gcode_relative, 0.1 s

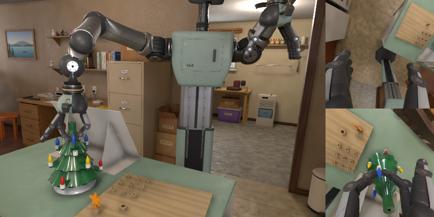R 606 -444 215, 2 -4 -100, 30 -95 4, 9, tips 0 -15 145, 23 89 140, 0 11 146, -23 87 141. L 510 194 502, 0 0 -100, 0 -100 0, 126, tips 0 76 145, 23 -74 147, 0 -74 147, -23 -74 147. Base. Camera 1304 -83 471, -98 -9 -20, -9 100 2

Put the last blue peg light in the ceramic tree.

T1 G91 G1 X-3.2 Y-1.1 Z-5.0 A0.0 B0.0 C0.0 S0.0
